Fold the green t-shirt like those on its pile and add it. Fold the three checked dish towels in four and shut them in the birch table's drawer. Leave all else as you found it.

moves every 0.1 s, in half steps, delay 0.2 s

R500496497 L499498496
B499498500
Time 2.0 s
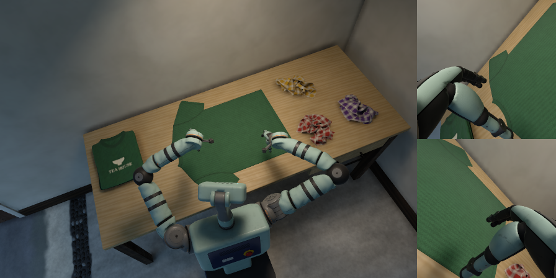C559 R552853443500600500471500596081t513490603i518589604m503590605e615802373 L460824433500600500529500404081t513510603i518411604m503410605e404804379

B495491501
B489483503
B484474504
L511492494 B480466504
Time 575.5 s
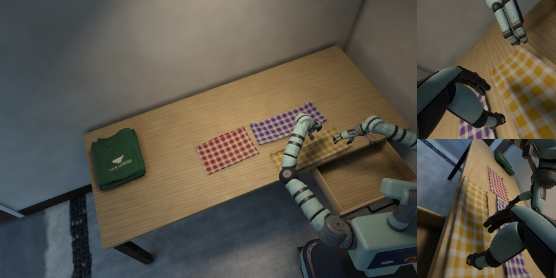C559 R651868445495600501400495506052t513508604i517572605m503572605e737839411 L619868465502600501414502449047t513490605i517431605m503431605e572840387

R450524485501476499500t500501500i500499500 L489530500500508500500
R455526486501480499500t500503500i500498500m500498500 L489528500500506500500
R455528489501484499500t500498500i500498500m500499500 L492526500
R456528490501486499500t500498500 L493526499500502500500
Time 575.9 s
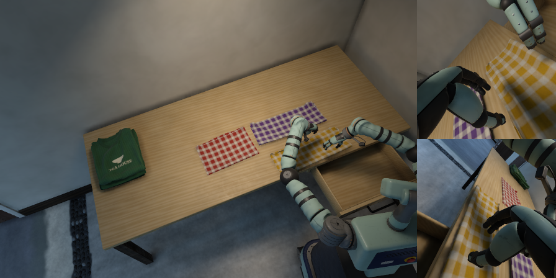C559 R639874442497600499401497487047t513511605i518571606m504570605e724843412 L615876466502600501411502454047t513491605i517431605m503431605e574844387

R458530492500488500500i500499500 L493526499
R460530495501488501500 L494526497500502500500
R467530496503486500500 L496524499
R476528496501486499500 L497524497501502501500
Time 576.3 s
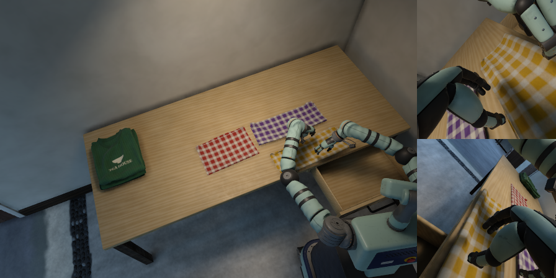C559 R629882440498600499403498476047t513510604i518570606m504569605e712846410 L613882466502600501410502456047t513491605i517431605m503431605e574847387

R484526496500488500500 L500524497
R493524496500492500500 L500522497500502500500
R500524497 L501522496
R503522500 L503522497
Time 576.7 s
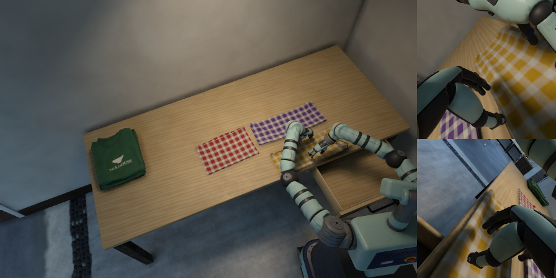C559 R624888440498600499406498467047t513510604i518570606m504569605e704848408 L612889466502600501410502457047t513491605i517431605m503431605e575850387

R503520497 L503520497
R503510497 L503510497
hold
L501496496
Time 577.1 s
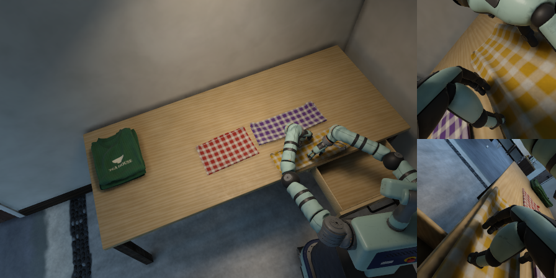C559 R623894440498600499406498466047t513510604i518570606m504569605e703851407 L612894466502600501409502458047t513491605i517431605m503431605e576853387

hold
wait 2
R504496496 L503496497
R506496497 L504494496
R506496497501498501500
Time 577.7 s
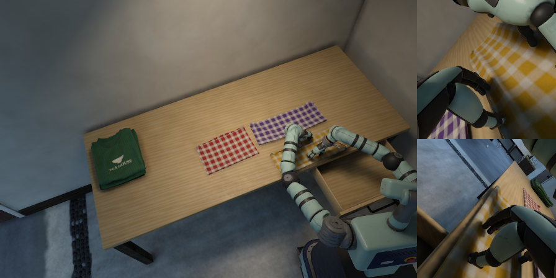C559 R624894440498600499406498466047t513510604i518570606m504569605e703851407 L612894466502600501409502458047t513491605i517431605m503431605e576853387

hold
R501498496500500500500
hold
R503498497 L503500497
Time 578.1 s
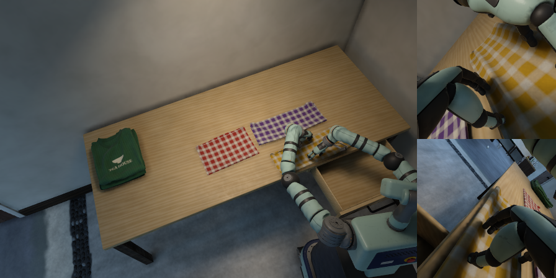C559 R624894440498600499406498466047t513510604i518570606m504569605e704851407 L613894466502600501409502458047t513491605i517431605m503431605e576853387

R503504497 L503504497
R503508497 L501508496
R503508497 L500508497
R503508497 L500508497
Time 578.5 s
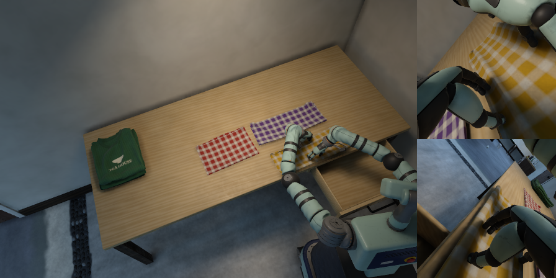C559 R624895440498600499406498466047t513510604i518570606m504569605e704852407 L613895466502600501409502458047t513491605i517431605m503431605e576853387

R503508497 L503508497
R503506497 L503506497
hold
Rm500501500
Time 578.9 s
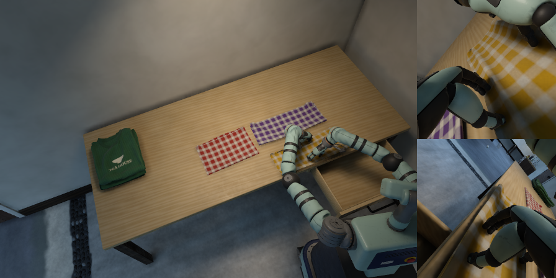C559 R624897440498600499406498466048t512509604i518570606m504569605e703853407 L613897466502600501409502458047t512491604i517431605m503431605e577854387

hold
hold
Rt501505500i500495500m500495500 Lt501494500i500505500m500505500
hold
Ri500495500m500495500 Li500505500m500505500
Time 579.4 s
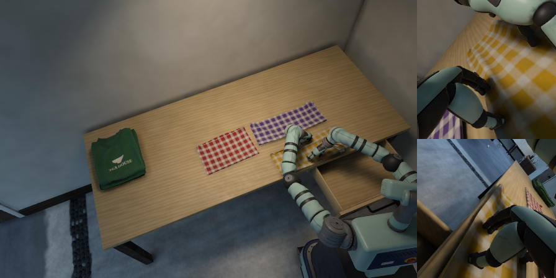C559 R624897440499600499406498466047t512510604i518569606m503569605e703853406 L613897466501600501409502458046t512491604i517432605m503431605e577854387

Rt501505500i500495500m500495500 Li500505500m500505500
Ri500494500m500495500 Li500505500m500505500
R501504499t501501500i500494500m500495500 Lt500499500i500506500m500505500
Ri500494500m500495500 Li500506500m500505500
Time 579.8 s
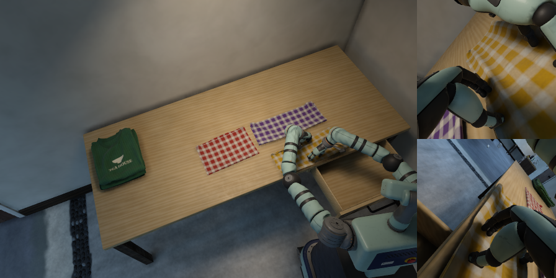C559 R624897440498600499406498466039t512511604i518563606m503562605e703853407 L613897466501600501409502458038t512489604i517438606m503438605e577854387

Ri500494500m500495500 Li500506500m500505500
Ri500493500m500495500 Li500506500m500505500
Ri500493499m500495500 Li500507500m500505500
Rt500501500i500493499m500495500 Lt500499500i500507499m500505500
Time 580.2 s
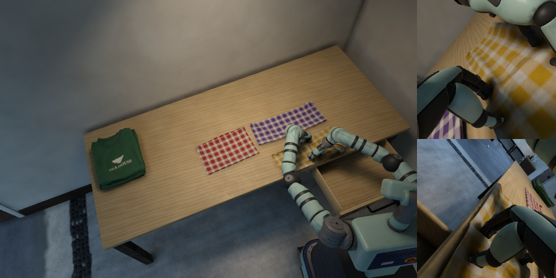C559 R624897440498600499406498466034t512510604i518557606m503557605e703853406 L613897466502600501409502458033t512489604i517444606m503444605e577854387

Ri500493500m500495500 Li500507499m500505500
Ri500495500m500495500 Li500507499m500505500
Ri500494500m500495500 Lm500505500
Ri500493500m500495500 Li500505500m500505500
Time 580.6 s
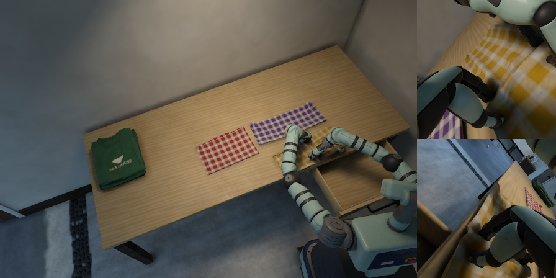C559 R624897440498600499406498466027t512511604i518549606m503550605e703853406 L613897466502600501409502458025t512489604i517452605m503451605e577854387

Ri500493500m500495500 Li500505500m500505500
Ri500496499m500494500 Li500505500m500505500
Ri500499499m500494500 Li500506499m500505500
Rm500494499 Li500506498m500505500
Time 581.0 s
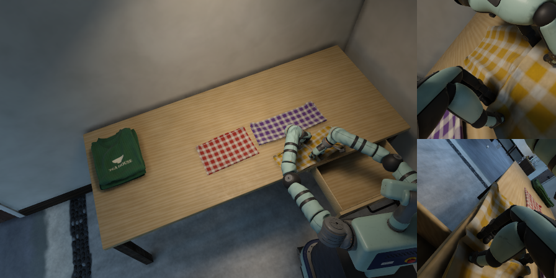C559 R624897440498600499406498466020t512511604i518544606m503544606e703853406 L613897466502600501409502458019t512489604i517457606m503457605e577854387

Ri500501500m500495500 Lt500495500i500501500m500501500
Rt501515498i499492497m500497498 Lt501483498i499507497m501503498
Rt502527494i499484493m501494496 Lt502471493i498513493m501506496
Rt503535489i498480490m501492494 Lt503466489i498519490m501509495
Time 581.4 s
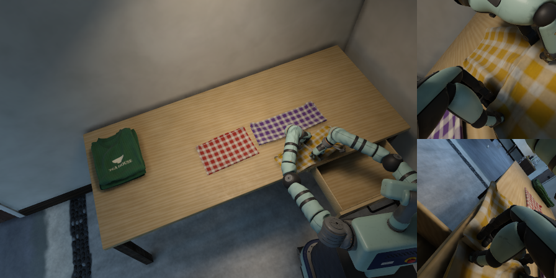C559 R624897440498600500406498466010t512517604i517540604m503539604e703853406 L613897466501600501409502458007t513482604i517463603m504461604e577854387

Ri499484492m501492496 L503504497t503471489i498516490m500509496
Rt504526490i498484491m500492496 Li497516490
Rt504527490i498483490m501491496 Lt503471489m501508497
Rt504528489 Lt503470488m500507496
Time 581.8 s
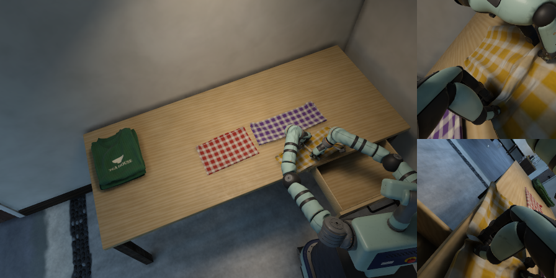C559 R624897440498600499406498466001t512523603i517536603m504537603e703853406 L613897466502600501409502458000t513477604i517464603m504465603e577854387

Rt504529488m501491495
Rt504530488 Lt503470488
hold
hold
Ri497482489 Lt503470487
hold
hold
hold
Rt504530487
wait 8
R501494499 L501494496
R501484499 L501484496
R503474497 L503476497
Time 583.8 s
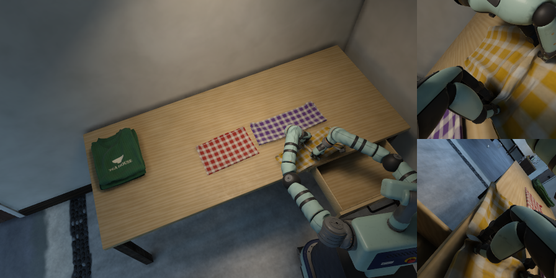C559 R624897440498600499406498466000t512524604i518537604m503537605e703852407 L613897466502600501409502458000t514476604i518463604m504465603e577854387

R504470496 L503470497
R504472496 L501470496
R503474497 L501472496
R503474497 L503474497
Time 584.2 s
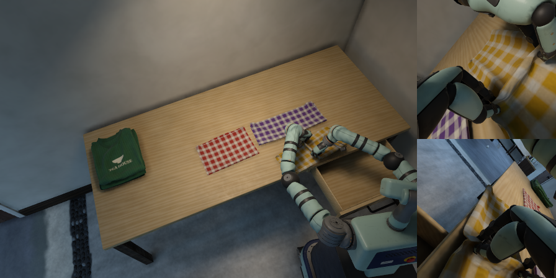C559 R624891440498600499406498466000t512524604i518537604m503537605e704850407 L613891466502600501409502458000t514476604i518463604m504465603e576852387

R503474497e497480503 L503474497
R503474497e494480503 L501474496
R503474497 L501474496
R501474496 L501474496
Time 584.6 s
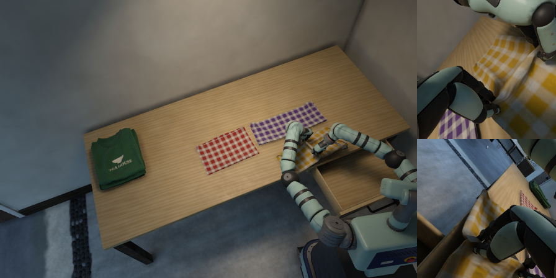C559 R624887440498600499406498466000t512524604i518537604m503537605e705846408 L613887466502600501409502458000t514476604i518463604m504465603e575849387

R501476496 L503476497
R503484497 L503484497
hold
hold
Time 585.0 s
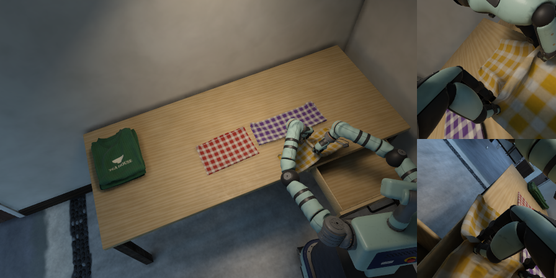C559 R624882440498600499406498466000t512524604i518537604m503537605e705844409 L613882466502600501409502458000t514476604i518463604m504465603e575847387

hold
R503474497 L501474496
R503452497 L501452496
R501444496 L501444496
R503446494 L501446496e506466508
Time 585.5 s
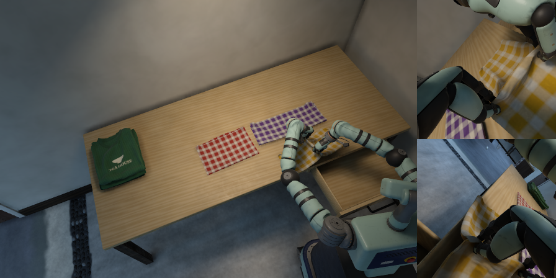C559 R624879440498600499406498466000t512524604i518537604m503537605e705842409 L613879466502600501409502458000t514476604i518463604m504465603e574845388

R504448496 L503446494
R504448496 L503448494
R504450496 L503450494
R503450494 L503450494
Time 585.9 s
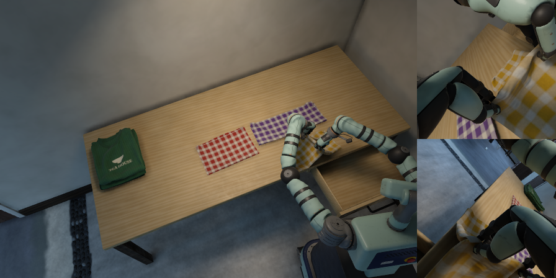C559 R624868440498600499406498466000t512524604i518537604m503537605e705836410 L613868466502600501409502458000t514476604i518463604m504465603e574838388

R503452494 L503452494
R504454493 L503454494
R506454491 L504452493
R506452491 L506452491
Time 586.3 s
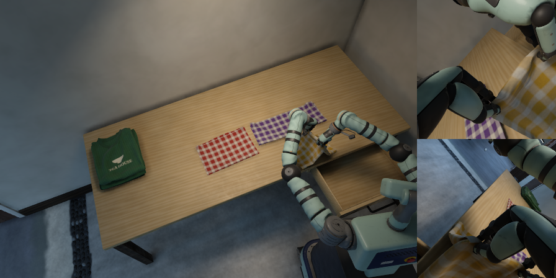C559 R624857439498600499406498466000t512524604i518537604m503537605e704830409 L613858465502600501409502458000t514476604i518463604m504465603e575833389

R507450490 L507450490
R506450489 L507450487
R508454486 L508452486
R510458484 L508456483
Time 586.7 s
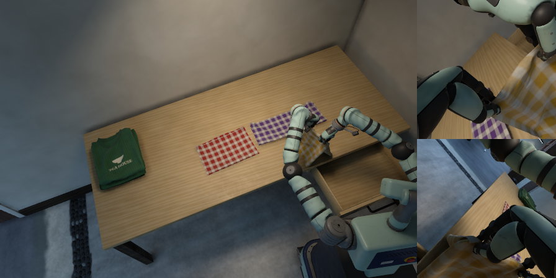C559 R625847438498600499406498466000t512524604i518537604m503537605e704824409 L614847464502600501409502458000t514476604i518463604m504465603e575827389

R511466483 L508466483
R510474482e511484500 L510476482
R513484479 L514484477
R518492473 L517490472
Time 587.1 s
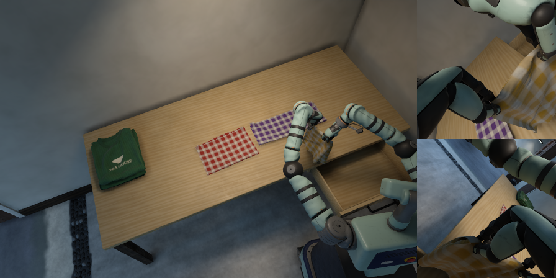C559 R626840435498600500406498466000t512524604i518537604m503537605e707820409 L615840461502600501409502458000t514476604i518463604m504465603e574824388

R522494466 L521494464
R525496457 L525496457
R529496450 L528496452
R532496447 L532496447
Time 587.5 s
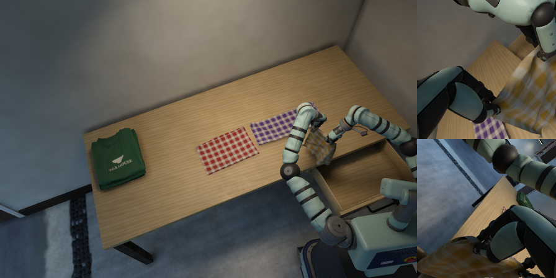C559 R630838429498600500406498466000t512524604i518537603m503537605e715821411 L619838455502600501409502458000t514476604i518463604m504465603e569825385

R535496445 L535496445
R535496442 L536496443
R534498443 L534496443
R534498446 L532496445e486492489
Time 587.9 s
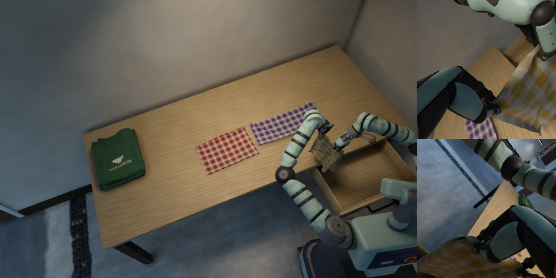C559 R637838418498600500406498466000t512524604i518537603m503537605e725821411 L626838444502600501410502458000t514476604i518463604m504465603e564826382

R532496450 L532498450
R528496455 L529498456
R525498460 L524498462
R522502466 L521500464
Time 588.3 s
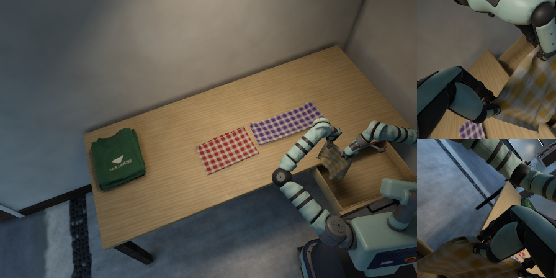C559 R644838406498600500406498466000t512524604i518537603m503537605e733821411 L633838432502600501409502458000t514476604i518463604m504465603e561824379

R520506469 L521504467
R520508469 L520508469
R520512472 L520512472
R518516473 L518516473
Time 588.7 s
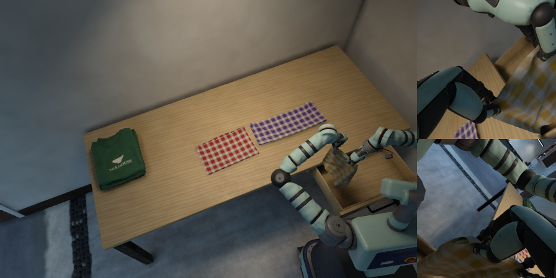C559 R648839399498600500406498466000t512524604i518537603m503537605e739822410 L637839425502600501409502458000t514476604i518463604m504465603e560824378

R517518474 L517518474
R517520474 L515520476
R515522476 L515522476
R514520480 L514522480
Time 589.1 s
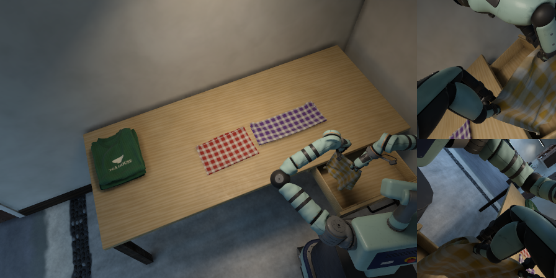C559 R652843394498600499406498466000t512524604i518536603m503537605e743824409 L641843420502600501409502458000t514476604i518463604m504465603e559826378

R508512489 L507512487
hold
hold
hold
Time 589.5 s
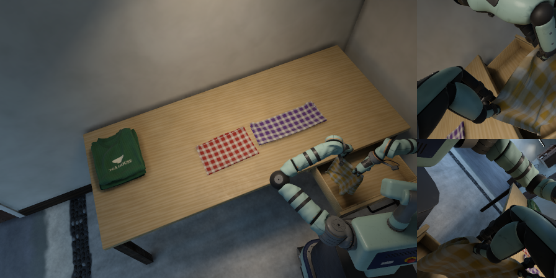C559 R654847391498600499406498466000t512524604i518536603m503537605e745826409 L643847416502600501409502458000t514476604i518463604m504465603e559828378

hold
hold
R500498497
hold
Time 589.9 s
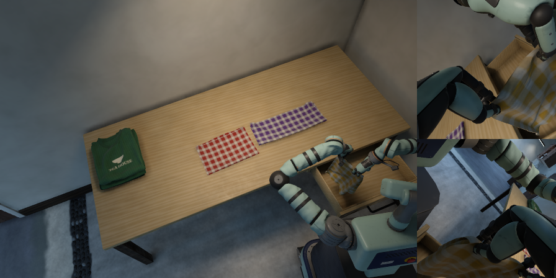C559 R654847391498600499406498466000t512524604i518536603m503537605e745826409 L643847416502600501409502458000t514476604i518463604m504465603e559828378

hold
hold
hold
hold
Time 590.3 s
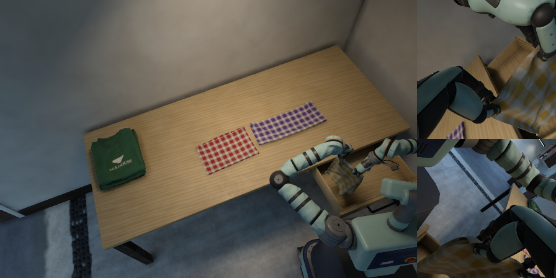C559 R654847391498600499406498466000t512524604i518536603m503537605e745826409 L643847417502600501409502458000t514476604i518463604m504465603e559828378

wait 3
R472498492 L474498492
R442498485 L449500486
R433500482 L438502483500502500500
R440502483 L442502485
R450504485 L453502488
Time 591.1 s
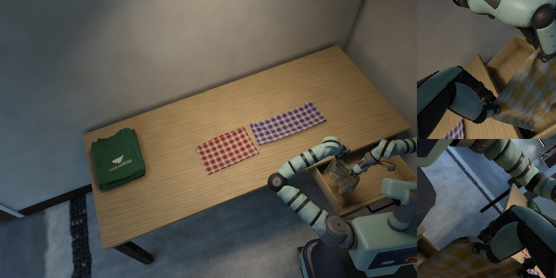C559 R646848389498600499406498466000t512524604i518536603m503537605e735825411 L636848415502600501409502458000t514476604i518463604m504465603e552829372

R459504488 L462502490
R469504492 L470506490
R477506492 L477508492499502501500
R484512493 L483512494
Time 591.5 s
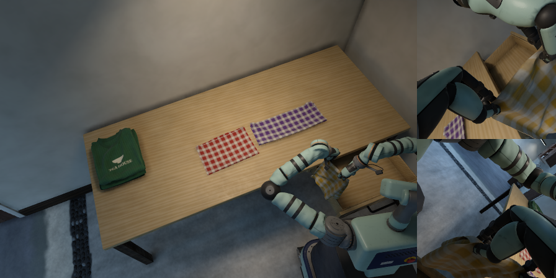C559 R635849386499600499406498466000t512524604i518536603m503537605e725824412 L625849413502600501409502458000t514476604i518463604m504465603e546829364

R490518496 L489518494
R493526496 L493524496
R493530496 L494528497
R496532496 L494532497
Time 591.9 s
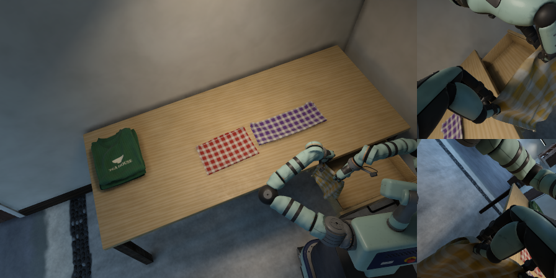C559 R632853385498600499406498466000t512524604i518536603m503537605e722827412 L622853412502600500409502459000t514476604i518463604m504465603e544832361

R499532496 L497532497
R503528497 L504528499
R510526501 L508524500
R517524506 L517522503
